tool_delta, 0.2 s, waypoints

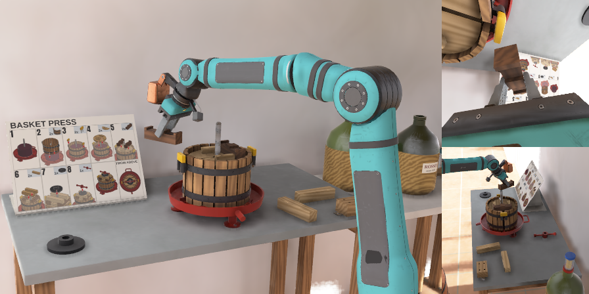R -162 395 1658, -45 85 28, -54 0 -84, 34. Base. Camera 660, 1 26 97, 100 -4 0

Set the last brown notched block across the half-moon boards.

R550464459523500537490 B500500500
